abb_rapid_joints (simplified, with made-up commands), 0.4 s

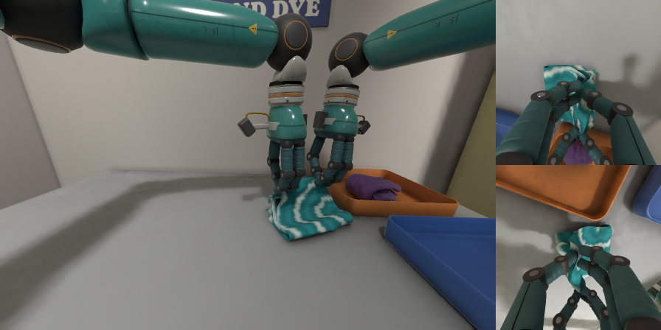R joints 102 51 -79 84 -79 81 30, 541 -115 76, -9 11 -99, -92 -40 4, 0, tips 0 -11 145, 12 7 146, -12 4 147. L joints 105 32 -76 86 -92 85 100, 498 -27 75, 2 -3 -100, 91 40 0, 0, tips 0 10 146, 12 -3 146, -12 -2 147. Torso joints 428. Base. Head 6 17. Camera 195 10 208, 95 10 -29, 10 -99 0
T_ROB_R: MoveAbsJ [102.4,51.4,-78.8,83.9,-79.4,80.9,30.3], v10, fine, tool0;
T_ROB_R: g_MoveTo 0.0;
T_ROB_R: Set_thumb [0.0,-11.0,145.4];
T_ROB_R: Set_index [11.5,7.0,146.2];
T_ROB_R: Set_middle [-11.5,3.8,147.0];
T_ROB_L: MoveAbsJ [105.3,32.1,-76.1,85.6,-91.7,84.6,99.7], v10, fine, tool0;
T_ROB_L: g_MoveTo 0.0;
T_ROB_L: Set_thumb [0.0,10.3,145.7];
T_ROB_L: Set_index [11.5,-2.6,146.0];
T_ROB_L: Set_middle [-11.5,-2.4,147.1];
Set_torso [428.1];
Set_base [0.0,0.0,0.0];
Set_head [5.8,17.1];

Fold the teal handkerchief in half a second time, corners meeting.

T_ROB_R: MoveAbsJ [102.8,58.4,-79.5,96.2,-79.7,78.0,36.1], v150, fine, tool0;
T_ROB_R: Set_thumb [0.0,1.3,139.8];
T_ROB_R: Set_index [11.5,-1.2,142.7];
T_ROB_R: Set_middle [-11.5,-7.7,142.2];
T_ROB_L: MoveAbsJ [106.8,32.1,-76.1,93.3,-92.9,85.4,107.4], v100, fine, tool0;
T_ROB_L: Set_thumb [0.0,-3.0,139.7];
T_ROB_L: Set_index [11.5,6.1,141.8];
T_ROB_L: Set_middle [-11.5,8.7,142.0];
Set_base [-0.1,0.0,0.0];
